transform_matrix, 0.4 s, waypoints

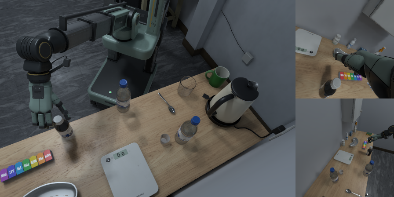R 777 24 190, 0 0 -100, 94 35 0, 0, tips 73 77 93, 23 89 117, 5 88 115, -13 73 104. Camera 983 364 840, -51 -6 -86, -31 94 12
matrix: -0.347 0.938 -0.002 0.777 0.938 0.347 0.001 0.024 0.002 -0.001 -1.000 0.190; gripper: 0.000; thumb: 0.073 0.077 0.093; index: 0.023 0.089 0.117; middle: 0.005 0.088 0.115; ring: -0.013 0.073 0.104

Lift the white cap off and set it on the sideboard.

matrix: -0.348 0.938 -0.002 0.777 0.938 0.348 0.001 0.024 0.002 -0.002 -1.000 0.190; gripper: 0.096; thumb: 0.018 -0.011 0.124; index: 0.024 0.106 0.124; middle: 0.006 0.106 0.125; ring: -0.010 0.040 0.070
